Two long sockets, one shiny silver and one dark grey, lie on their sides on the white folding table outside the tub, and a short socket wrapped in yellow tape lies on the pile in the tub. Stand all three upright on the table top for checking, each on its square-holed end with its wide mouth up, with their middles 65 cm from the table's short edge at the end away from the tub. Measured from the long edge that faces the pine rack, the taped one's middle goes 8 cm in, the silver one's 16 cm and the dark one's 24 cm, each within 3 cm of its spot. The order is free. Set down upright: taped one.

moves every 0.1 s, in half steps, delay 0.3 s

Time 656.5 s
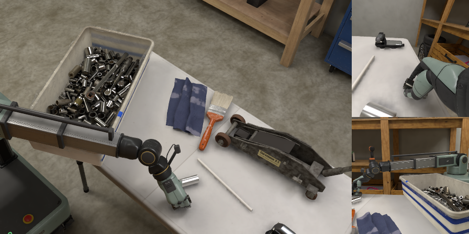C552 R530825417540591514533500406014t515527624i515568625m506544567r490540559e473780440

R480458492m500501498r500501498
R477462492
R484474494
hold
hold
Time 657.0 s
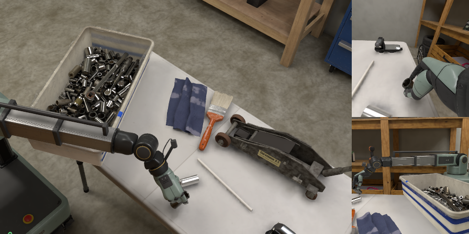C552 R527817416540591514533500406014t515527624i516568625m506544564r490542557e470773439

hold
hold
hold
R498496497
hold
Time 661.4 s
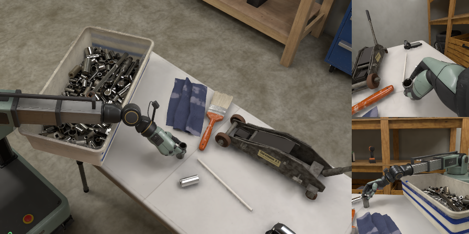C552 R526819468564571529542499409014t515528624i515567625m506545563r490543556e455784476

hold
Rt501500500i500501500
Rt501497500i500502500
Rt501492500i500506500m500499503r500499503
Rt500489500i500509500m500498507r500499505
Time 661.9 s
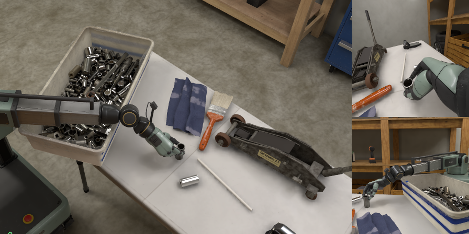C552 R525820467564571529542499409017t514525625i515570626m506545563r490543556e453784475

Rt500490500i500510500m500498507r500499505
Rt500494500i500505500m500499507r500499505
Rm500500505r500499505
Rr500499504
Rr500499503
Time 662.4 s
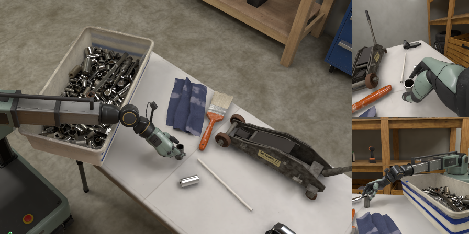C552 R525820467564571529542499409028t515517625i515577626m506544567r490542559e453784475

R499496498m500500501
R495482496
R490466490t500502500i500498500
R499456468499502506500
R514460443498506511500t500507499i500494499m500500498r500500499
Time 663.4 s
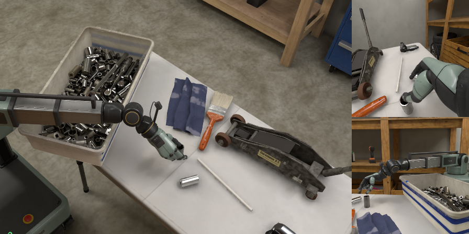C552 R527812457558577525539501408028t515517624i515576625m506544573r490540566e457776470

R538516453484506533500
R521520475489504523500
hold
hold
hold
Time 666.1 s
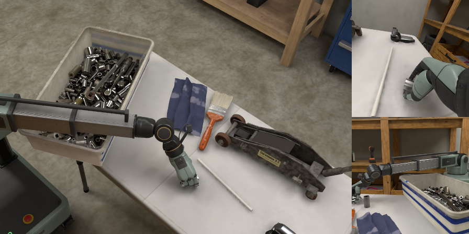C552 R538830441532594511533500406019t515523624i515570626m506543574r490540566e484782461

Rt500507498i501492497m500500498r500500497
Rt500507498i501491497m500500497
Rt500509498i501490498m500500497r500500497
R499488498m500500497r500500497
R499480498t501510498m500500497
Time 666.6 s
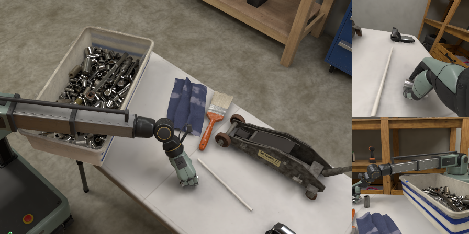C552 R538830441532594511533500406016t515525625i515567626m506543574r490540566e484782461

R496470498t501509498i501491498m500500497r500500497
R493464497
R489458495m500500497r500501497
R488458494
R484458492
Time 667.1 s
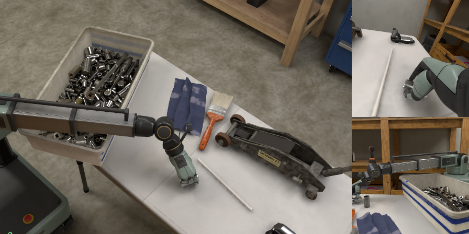C552 R538828441532594511533500406015t515525624i515566626m506544569r490540561e484780461

R481458491m500501498r500501498
R479458491
R479462491
R485472493
R492484496
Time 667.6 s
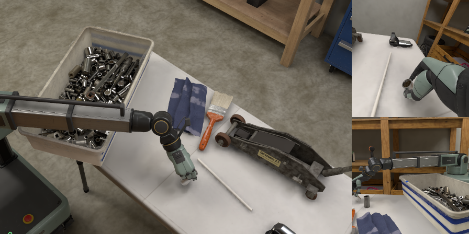C552 R536820440532594511533500406015t515525624i515566626m506544566r490541558e481773460

hold
hold
R480496510505496494500t501511498i501489497
R457496523510492486500t502517496i503483495
R429500541513488476500t502520495i503481494m500500499r500501500
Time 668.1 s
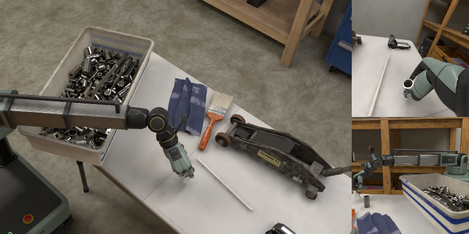C552 R533814439532594511533500406015t515525624i515566626m507545564r490542556e479768460

R414504552512486472500t502520494i503480493
R416504551509488471500
R428498540505492477500
R450502526503494483500
R467510516
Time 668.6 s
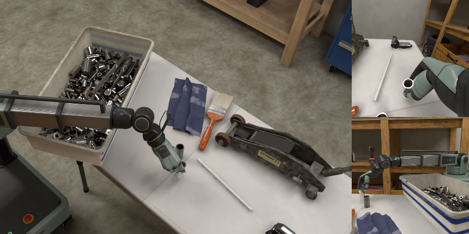C552 R525814444540590518538501407014t515526624i515566626m507545564r490543556e463771461

R484518509501498494500
R492518503
R497516500
R499512498
hold
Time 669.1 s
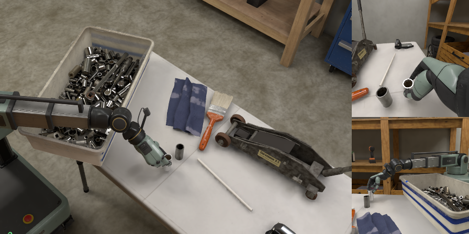C552 R513816452552583523543498410014t515526624i515565625m507545563r490543556e447776465

hold
R499498498
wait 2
R500498497t502516496i503484495m500501499r500500499
R500502497t501511498i502488497
Rt500504499i500496499m500499500r499500500
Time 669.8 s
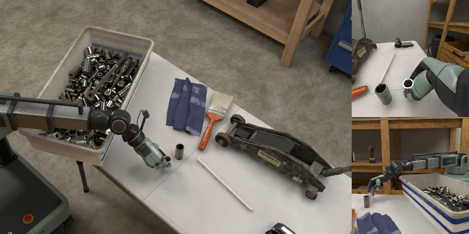C552 R512819452552582523543498410014t515526624i515565625m507545563r490543556e446779465

R499500498t500500499i499500500m500499501r500500501
Rt500499500i500501500
hold
Rt500499500i500500499
Rt500497500i500502500
Rt500494500i500508500m500500503r500499502
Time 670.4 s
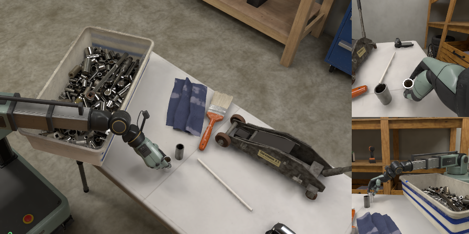C552 R513820452552582523543498410018t515523624i515568626m507544563r490543557e446779465

R499498498t501492500i501513500m500500506r500499505
Rt500492500m500500506r500499505
Rt500495500i500505500m500500506r500499505
Rt500498500m500499505r500499504
R499496498r500499504
R495482496m500500502
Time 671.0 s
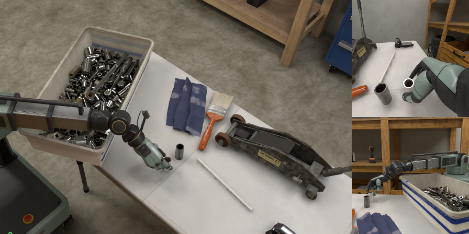C552 R512820452552582523543498410031t515516624i515579626m507544569r490542561e446779465

R489462495500498500500
R481444501496494498500
R474436511490486497500t500502500i500498500
R467436529484472494500i500497500
R461442545477460492500t501506499i501493499m500500498r500500498
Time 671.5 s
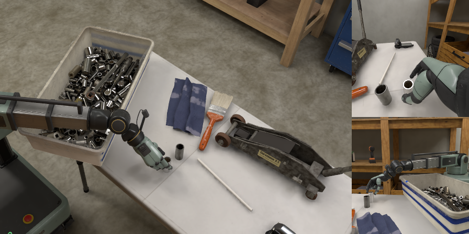C552 R512817452552582523543498410033t515514624i515580626m507544574r490541566e446777465

R456446559470450489500t500502500i500497500m500500501r500499500
R452448567467442489500t500504500i500496500
R448450569466438487500t500503500i500497500r500500501
R451450569466436487500t500504500i500496500
R450454568466434487500t500503500
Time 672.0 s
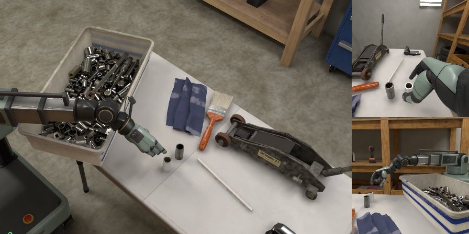C552 R505804459550583523561484423026t515518624i515574625m507544573r490541565e435769467

R452458567466434487500t500503500i500496499m500500499
R449462563466432487500t500499500i500499500
R447468560467432489500t500499500i500499500
R443474558466432490500t500504500i500496500m500500499r500500499
R442476556467432492500t500501500i500501500m500500501r500499500
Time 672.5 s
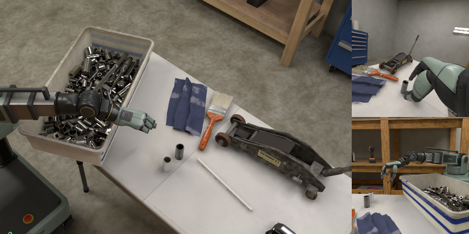C552 R493794474546585524586462467020t515522624i515571625m507544574r490540566e420764469

R440482553469432491500r500500501
R438486551470430492500r500500501
R436490548470430492500
R435494547468430493500
R435498544468430493500
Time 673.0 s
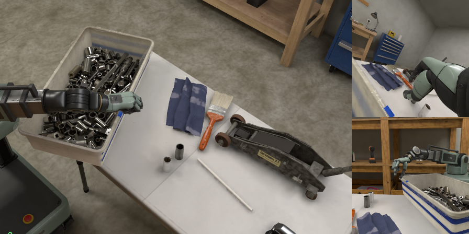C552 R481788488541588523586454523019t515523624i515570625m507544574r490540566e413760467

R434500542469430495500
R433504541468430496500
R432506539469430498500
R431510537469430498500
R430512536469432498500
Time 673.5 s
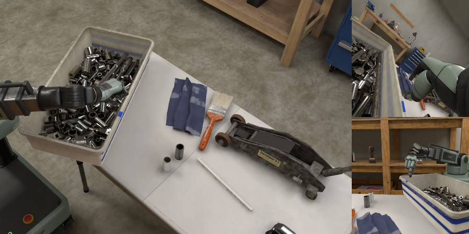C552 R468787497536591520561461569020t515522624i515571625m507544575r490540566e411756466

R427514535467432499500
R427514535467432499500
R427514535468430501500
R427516535468432501500
R427516532468434501500
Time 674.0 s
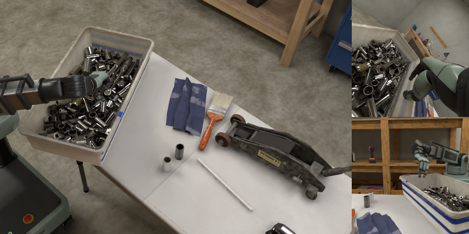C552 R451790507530594513511483598020t515522624i515571625m507544575r490540566e412751472

R430514533470438502500
R435514529472444503500
R441512528475450503500
R444514525478456501500
R450516523481458501500
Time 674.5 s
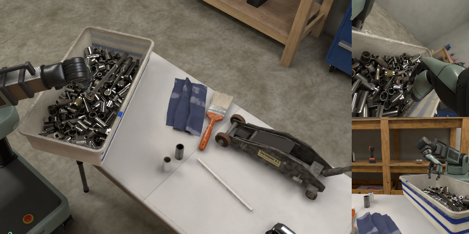C552 R435793514527596504461507592020t515522624i515571625m507544575r490540566e411748484

R463528517481460501500
R479538508481462501500
R491532501487474502500
R497516500
hold
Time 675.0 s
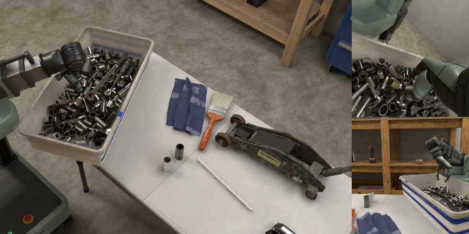C552 R423797520526596497432521570020t515522624i515571625m507544575r490540566e408749498

R500498497500500500500
hold
R500502497501500502500
R506524498503498510500
R512546499504494522500
R514560500504492526500
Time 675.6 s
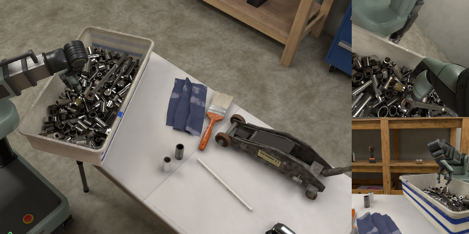C552 R422802521526596494424524560020t515522624i515571625m507544575r490540566e409751502

R513554501504494522500
R507544500502496513500
R503534498
R502526496
R502520496
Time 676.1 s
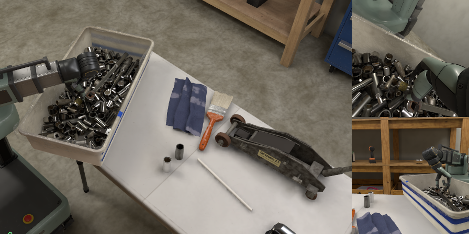C552 R423812521512599497419511557020t515522624i515571625m507544575r490540566e417760502

Rt499500500
R500504497t498500501
hold
Rt499503500i500497500
Rt500506500i500496500
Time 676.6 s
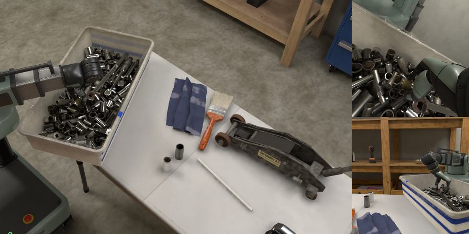C552 R424817521511599497419510557020t516523624i515571625m507544575r490540566e419766502

Rt500507499i500496500
Rt499505500i499496500
Rt499505500i499495500
Ri499500500
Rt500503499i501496499m500500499
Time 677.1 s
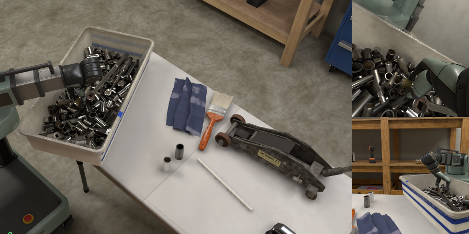C552 R424817521511599497419510557013t516528624i515568625m507544575r490540566e419766502

Rt501509497i502489497m500500497r500500497
Rt502515495i503483495
Rt502516495i503483495m500500497r500500497
R499494498t501516495i502482495m500500497r500500497
R499486498m500500497r500500497
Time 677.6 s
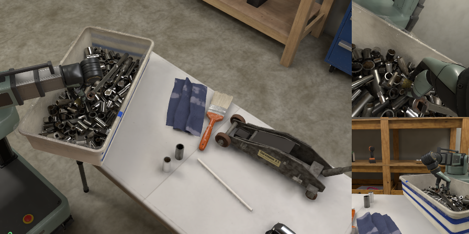C552 R424817521511599497419510557010t515530624i515566625m507544573r490540565e419766502

R499474498m500500497r500500497
R497464500m500500497r500500497
R497456500498502497500
R496450501492506489500m500500497r500501497
R494444502487510482500
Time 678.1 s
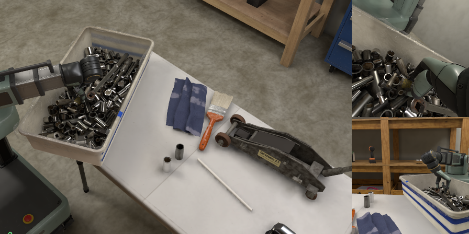C552 R424816521511599497419510557009t515530624i515565626m507544569r490540561e419764502

R492442503485510476500m500500497
R492452503488508479500r500501499
hold
Rm500501499r500501499
hold
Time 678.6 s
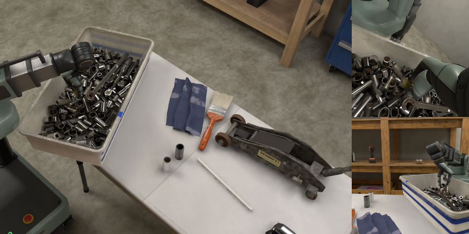C552 R423804521521597489423523560009t515530624i515565626m507544564r490541557e414754504

hold
R500496497
hold
R502496496
hold
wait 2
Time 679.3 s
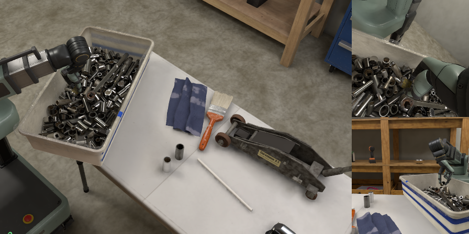C552 R423801522524596487425527560010t515530624i515565626m507545563r490542556e411750505

R504468495501508494500t502518494i503482494r500501500
R512440486503516490500t502519494i503481493
R537420466506524484500
R562424446508530480500
R580430430507534475500
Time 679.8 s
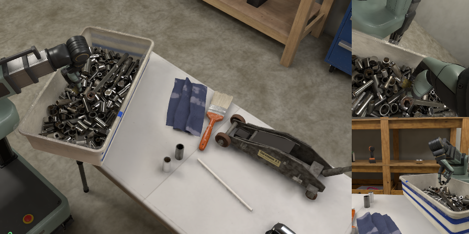C552 R423799521526596487427528562009t515530624i515565626m507545563r490543556e411750505

R587434425507534475500
R588436424507534473500
R590438423509534471500
R591442420511532470500
R591448418511532470500
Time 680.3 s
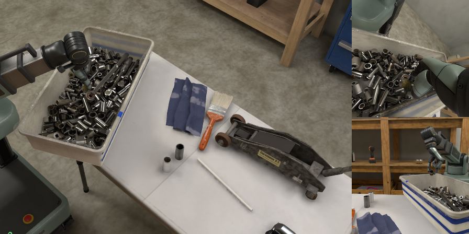C552 R438783509537592484448534579009t515530624i515565625m507545563r490543556e413736493

R591462415511530470500
R592476412512530469500
R591496408512528469500
R589516404513528466500
R582538405513524466500
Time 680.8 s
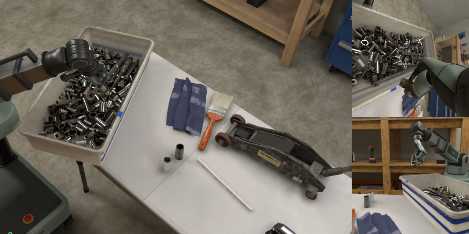C552 R459771491552583481477535591009t515530624i515564625m507545563r490543556e419728477

R574558408513522466500
R565574412514520468500
R558588416514520468500
R549598421514518468500
R542606425511516467500
